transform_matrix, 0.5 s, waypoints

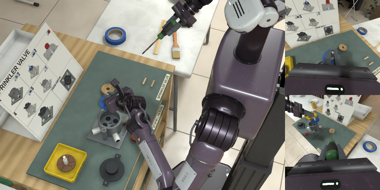R 384 -339 271, 54 55 -64, 71 -70 -1, 29. L 513 9 183, 70 -39 -60, -49 -87 0, 9. Base. Camera 91 801 1434, 19 -55 -81, -94 -35 1
right matrix: 0.454 0.713 0.535 0.384 0.455 -0.702 0.548 -0.339 0.766 -0.005 -0.643 0.271; gripper: 0.029
left matrix: 0.519 -0.493 0.698 0.513 -0.298 -0.870 -0.393 0.009 0.801 -0.004 -0.598 0.183; gripper: 0.009
base: 0.000 0.000 0.000

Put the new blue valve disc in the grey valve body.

right matrix: 0.454 0.712 0.536 0.384 0.455 -0.702 0.548 -0.339 0.766 -0.005 -0.642 0.272; gripper: 0.000
left matrix: 0.520 -0.493 0.697 0.491 -0.298 -0.870 -0.393 0.055 0.800 -0.003 -0.600 0.158; gripper: 0.000
